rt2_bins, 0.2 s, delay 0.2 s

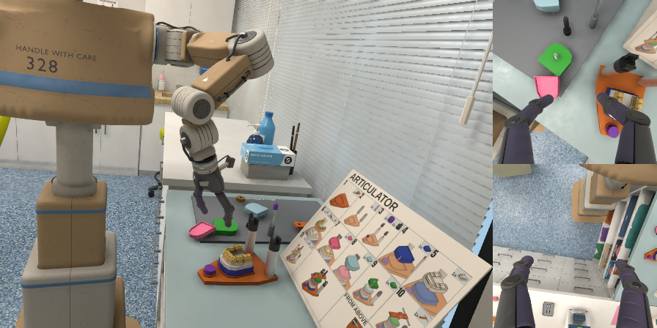R 286 -197 424, 0 0 -100, 0 100 0, 126, tips 0 -74 146, 0 74 147. L 323 357 99, -15 32 -93, 87 49 2, 69, tips 0 43 146, 0 -42 147. Base. Camera 1106 102 509, -88 36 -30, 33 93 15

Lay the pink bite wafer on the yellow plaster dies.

0 128 128 128 128 128 128 0 128 128 128 128 128 128 110 122 115 127 113 122 108 128 128 128 128 128 128 128 128 128
